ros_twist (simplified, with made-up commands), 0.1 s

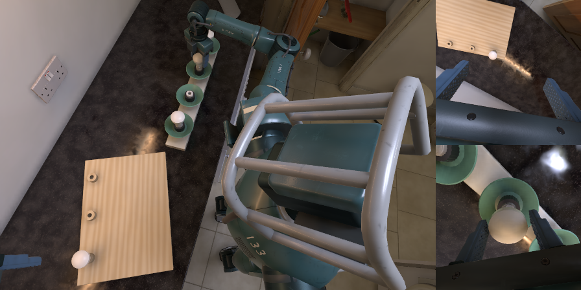R 163 -645 138, -1 -2 -100, -59 81 -1, 60. L 447 102 546, 0 0 -100, 0 100 0, 110. Base. Camera 227 49 903, -11 -38 -92, -99 12 7

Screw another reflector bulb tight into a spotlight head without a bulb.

right_twist: {linear: {x: 0.000, y: 0.001, z: 0.000}, angular: {x: -0.05, y: 0.07, z: 2.00}}
right_gripper: {position: 0.060}
left_twist: {linear: {x: 0.000, y: 0.000, z: 0.000}, angular: {x: 0.00, y: 0.00, z: 0.00}}
left_gripper: {position: 0.110}
cmd_vel: {linear: {x: 0.000, y: 0.000}, angular: {z: 0.00}}
